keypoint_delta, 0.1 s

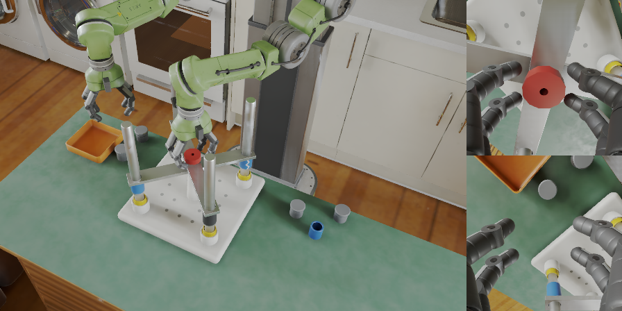R -294 862 947, 0 100 0, 94 0 33, 58, tips 18 -37 146, 18 37 147, -18 37 147, -18 -37 146. L -70 891 814, 0 100 0, 86 0 51, 45, tips 19 30 146, 18 -31 146, -18 -32 146, -18 31 146. Base. Camera 1081, 3 74 68, 100 -4 0

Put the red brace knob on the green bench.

R500500500496500499505500502t500500500i500500500m500500500r500500500 L500500499514500472487500530t500502500i500499500m500500500r500501500 B500500500
